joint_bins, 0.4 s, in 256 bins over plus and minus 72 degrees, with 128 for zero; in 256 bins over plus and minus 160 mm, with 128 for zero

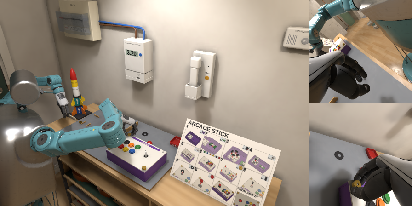R joints 140 62 -117 124 69 -93 103, 521 -339 94, 0 1 -100, 70 -71 -1, 14, tips 16 32 124, 24 61 126, 6 61 125. L joints 115 46 -77 123 119 -68 -21, 387 76 143, 0 0 -100, 18 98 0, 15, tips 15 -32 124, 24 -62 125, 6 -61 125. Torso joints 152. Base. Camera -238 -1089 842, 71 53 -46, 59 -80 -1

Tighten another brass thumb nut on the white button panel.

126 102 122 101 159 105 189 0 128 127 128 128 129 128 128 128 128 128 128 128 128 128 128 128 39 128 128 128 128 128 128 128 128 128 127 128 128 128
